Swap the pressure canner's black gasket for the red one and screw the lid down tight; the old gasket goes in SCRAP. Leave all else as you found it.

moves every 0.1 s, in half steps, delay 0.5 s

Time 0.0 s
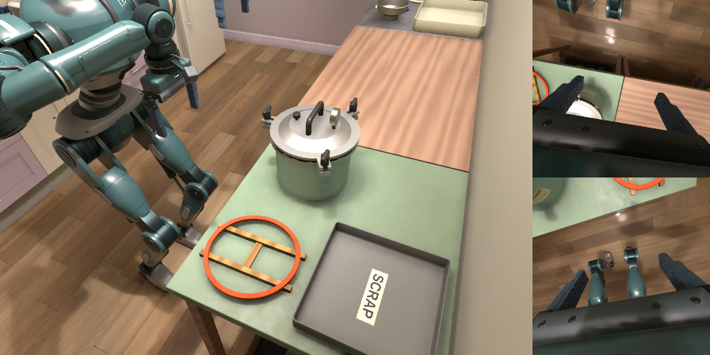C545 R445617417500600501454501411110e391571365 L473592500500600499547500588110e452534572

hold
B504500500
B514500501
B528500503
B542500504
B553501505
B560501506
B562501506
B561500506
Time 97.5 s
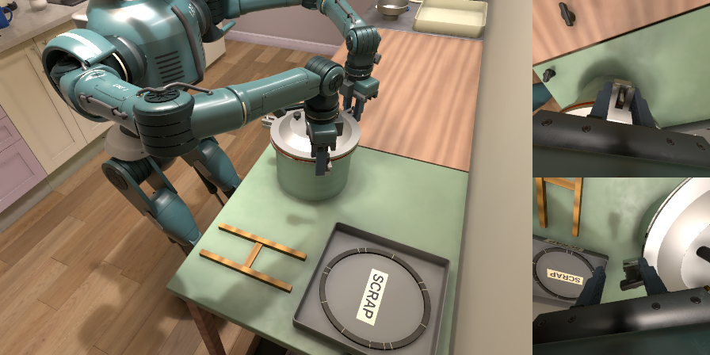C545 R525638399500600500493500600052e464575358 L552645453500600500556500417029e531584526

R494500462
R479502471
R457502482
R440500491e460486458
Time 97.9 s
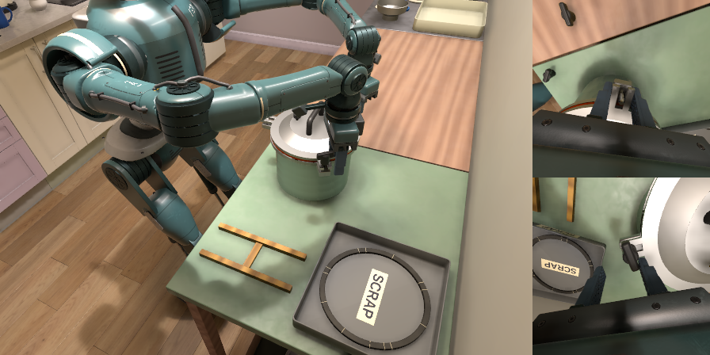C545 R534638397500600500493500600052e468577362 L552645453500600500556500417029e531584525

R446500505
R465500518
R482502533
R494500542
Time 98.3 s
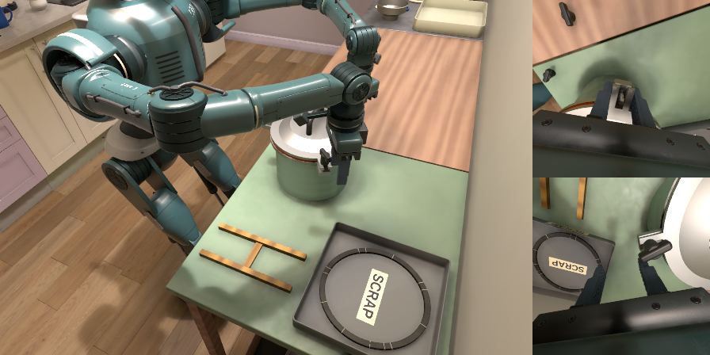C545 R532638390500600500493500600052e463576357 L552645453500600500556500417029e531584526

R506500540
R520500531
R543500518
R560500509
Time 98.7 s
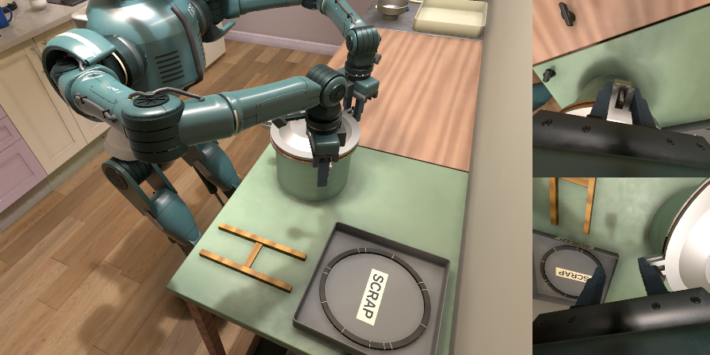C545 R522638391500600500493500600051e459575353 L552645453500600500556500417029e531584526

R554500495
R535500482
R518500467
R506500460
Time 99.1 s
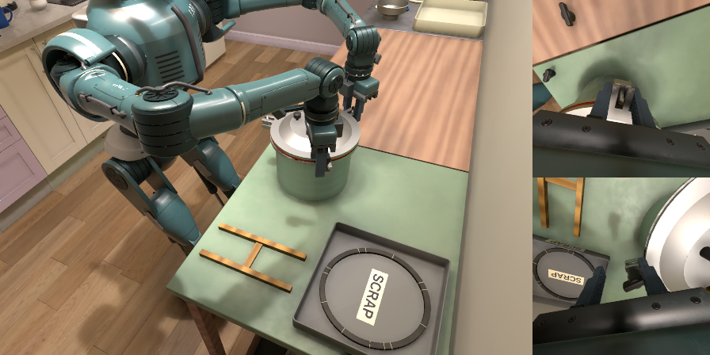C545 R525638399500600500493500600052e464575358 L552645453500600500556500417029e531584526

R494500460
R480500469
R457500482
R440500493
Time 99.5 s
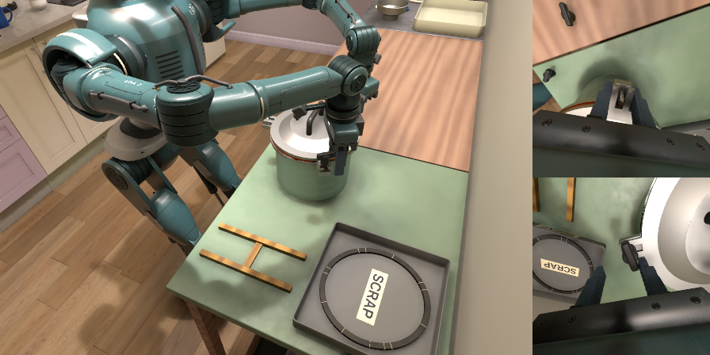C545 R534638397500600500493500600052e468576363 L552645453500600500556500417029e531584525

R446500505
R465500518
R482500533
R494500542
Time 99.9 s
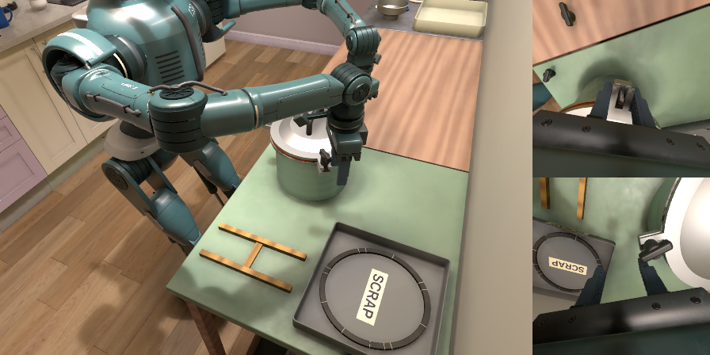C545 R532638390500600500493500600052e463576357 L552645453500600500556500417029e531584526

R506500540
R520500531
R543500518
R560500509
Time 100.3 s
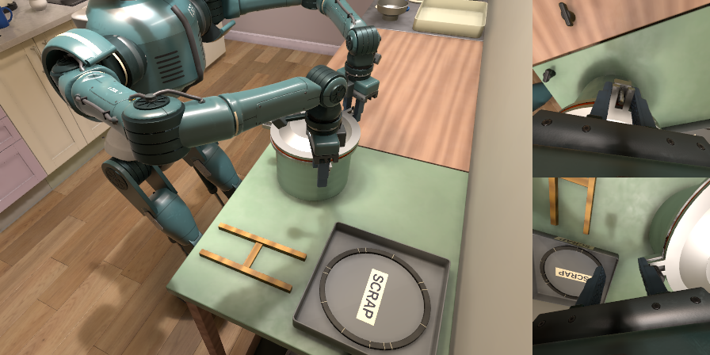C545 R522638392500600500493500600051e459575353 L552645453500600500556500417029e531584526

R552500495
R535500480
R518500465
R506500458
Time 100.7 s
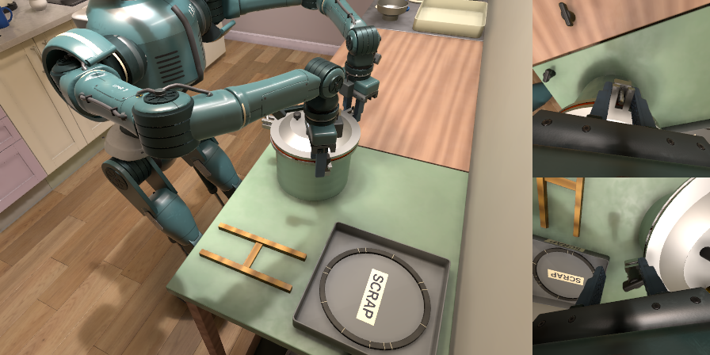C545 R525638399500600500493500600051e464576358 L552645453500600500556500417029e531584526

R494500460
R479500471
R457500484
R440502491e456486456
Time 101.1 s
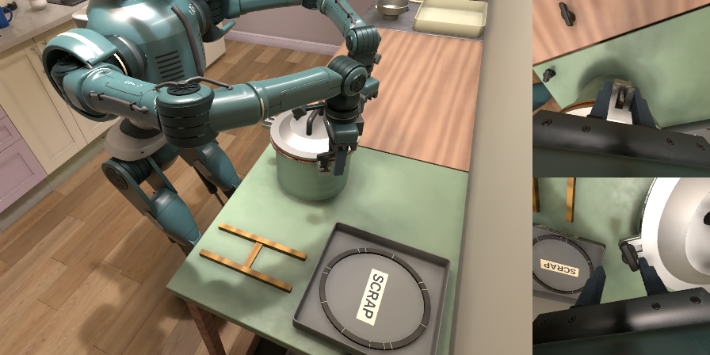C545 R534638397500600500493500600052e468577362 L552645453500600500556500417029e531584525

R446502503
R465500518
R484500535
R494500542
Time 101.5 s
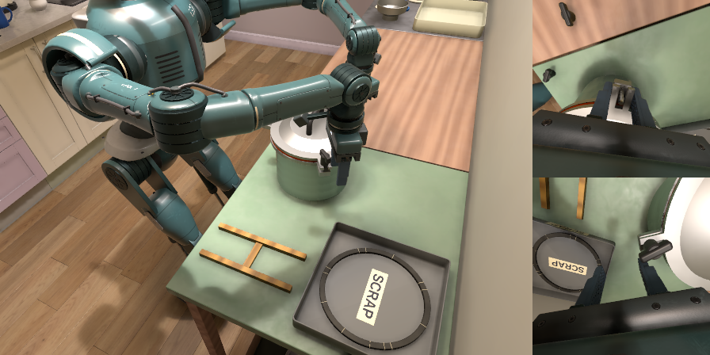C545 R530639390500600500493500600052e463577357 L552645453500600500556500417029e531584526

R506500540
R512500533
R511500527
R505500524
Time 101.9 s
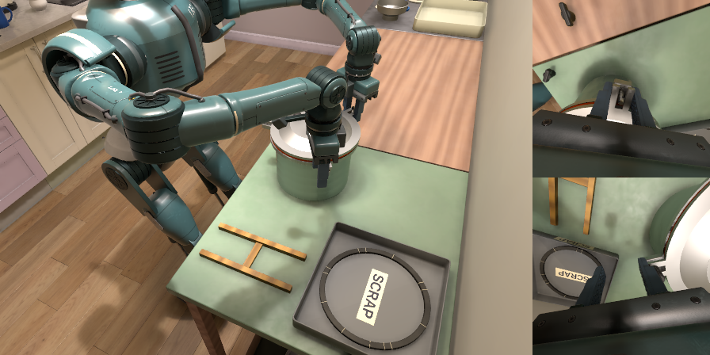C545 R522639391500600500493500600051e459575353 L552645453500600500556500417029e531584526

R515500517
R528500509
R522500503
R508500500
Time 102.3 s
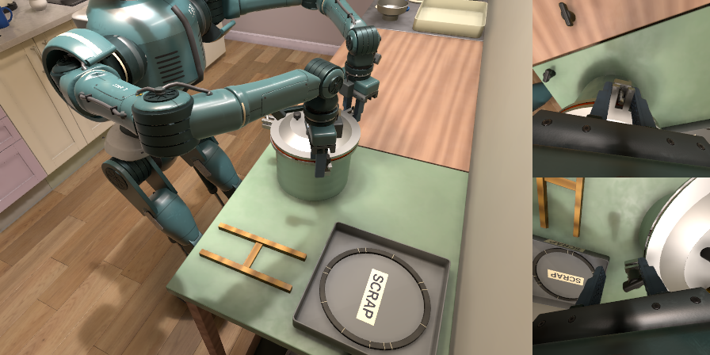C545 R524639399500600500493500600052e463575357 L552645453500600500556500417029e531584526

hold
hold
L500500500500498500522
hold
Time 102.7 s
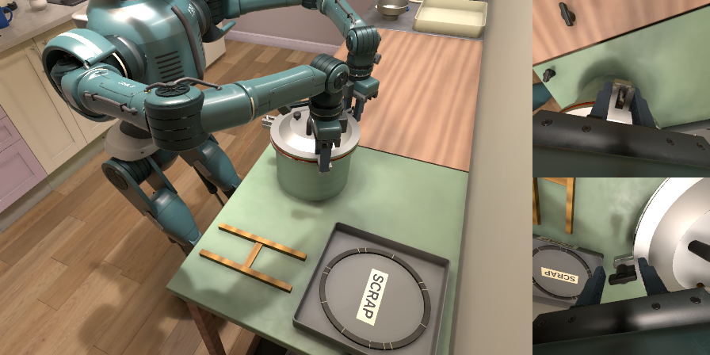C545 R527639402500600500493500600052e466575360 L552645453500600500556500417029e531584526

hold
hold
hold
hold
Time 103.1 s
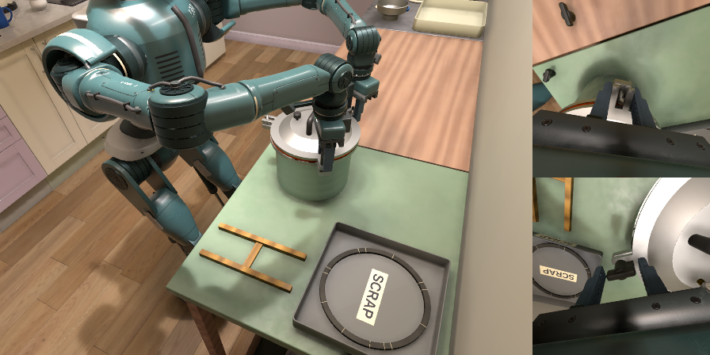C545 R528639402500600500493500600052e466575360 L552645453500600500556500417033e531584526

R500500500500512500500 L498492500
R500500500500536500500 L500478500
R500500500500562498500 L500462500
R500500500500584498500 L500454500
R500500500500596500500 L500450500e498474502
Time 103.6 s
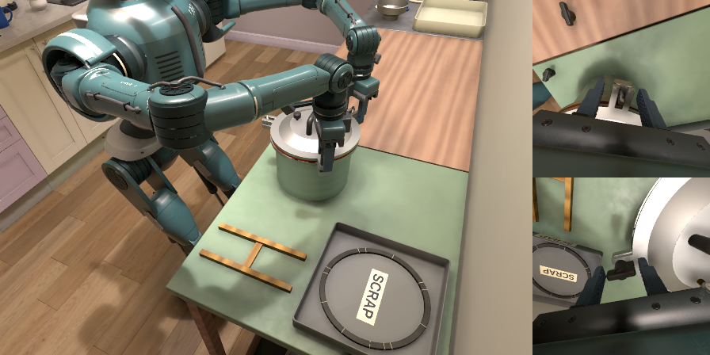C545 R528639402500600500493500600052e466575360 L552645453500600500557500418051e531584526

R500500500500602500500 L500448500e498472500
R500500500500602500500 L499452510500486500500e495474510
R500500500500602498500 L499462526500460500500
R500500500500592498500 L498474546500432500500
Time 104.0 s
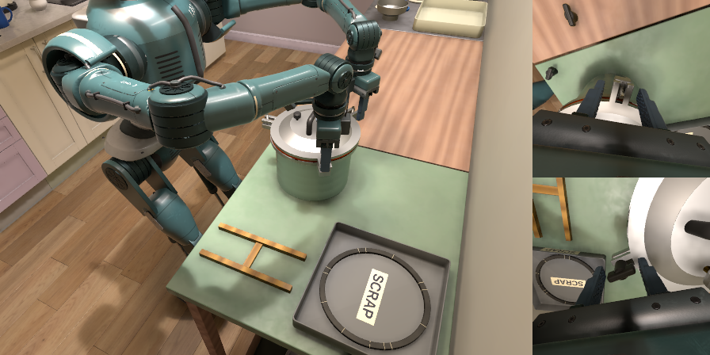C545 R528639402501600500526500597052e465575360 L552639453500600500556500417051e531581526

R500500500500576500500 L495488562500408500500
R500506500502550500496 L494498570500396500500
R500520502500522500500 L494500572500392500500e474498567
R500532502500506500496e504508504 L496500572500392500500e473496565
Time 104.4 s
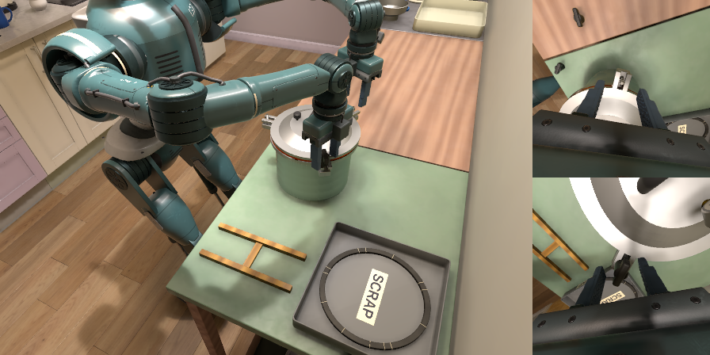C545 R528639402500600500584500554052e466573361 L552629455500600500563500422051e530576528

R500536502 L494502572500392500500e471500559
R500528500500500500460 L494512572502392500500e469508558
R500514500500500500460 L494522570502394500500e467512556
R502502500500500500466 L495546562502406500500e469518548
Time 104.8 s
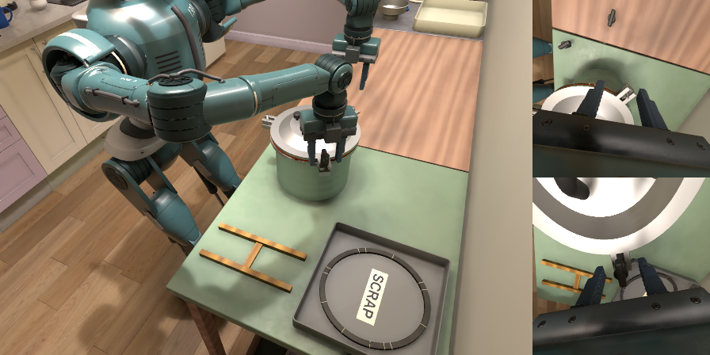C545 R528640402500600500600500509048e466574361 L551627468500600500598500479051e526576541

R500500500 L498576548500428500500
L498598530500456500500
L499608514500480500500
L498608504
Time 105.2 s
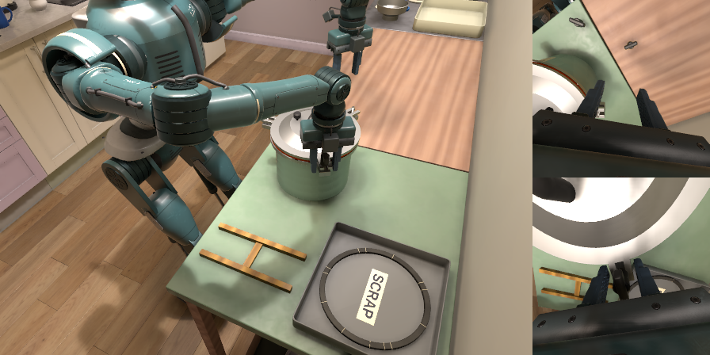C545 R528646403500600500600500508030e467575361 L550628484501600500583500555051e519577554

L500606500
L500590500e511522485
L500564500e509510488
L500536502e504508492
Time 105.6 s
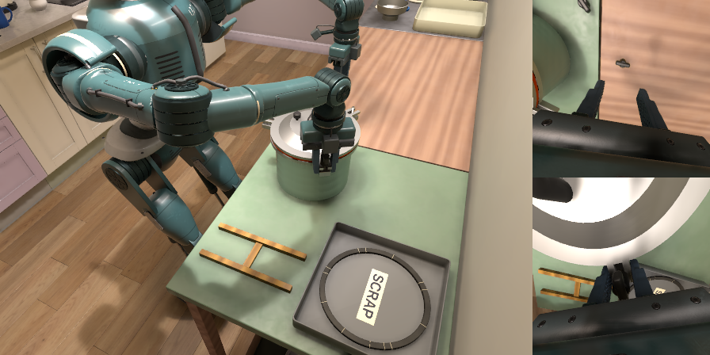C545 R528646403500600500600500508029e466575361 L549645492500600500550500587051e516584559

hold
L500502500
hold
hold
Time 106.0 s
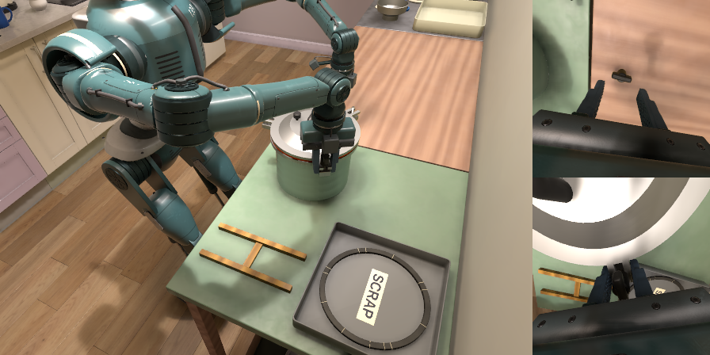C545 R528646403500600500600500508029e466575361 L549666492500600500549500587051e518588557

L500510500502504500500
L502520500502506500500
L502534502
L500542500500504500500
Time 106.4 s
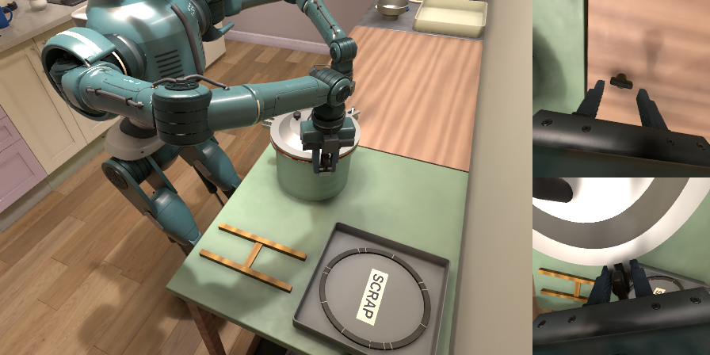C545 R528646403500600500600500508029e467575361 L549669492500600499549500587051e518589556

L498540500
L500528500
L500514502
L500504500
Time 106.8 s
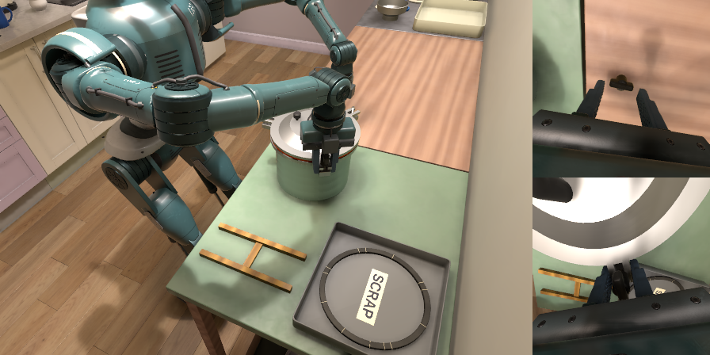C545 R528646403500600500600500508029e467575361 L550673492500600500551500586051e519591555

hold
L500500500500500500478
hold
hold
